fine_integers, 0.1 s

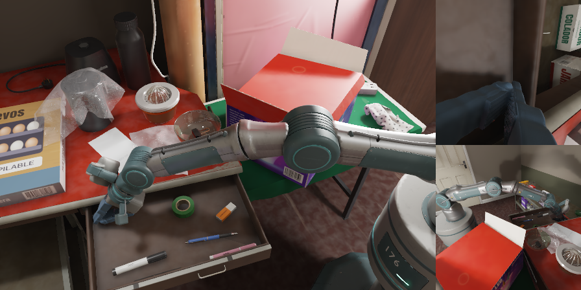R 843 -404 27, 55 -21 -81, 72 -37 58, 0. Camera 745 204 850, -26 -64 -72, -92 39 -2
84333,-40405,2679,22022,13783,5069,0

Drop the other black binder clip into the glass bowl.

84291,-40425,2392,22031,13791,5065,0
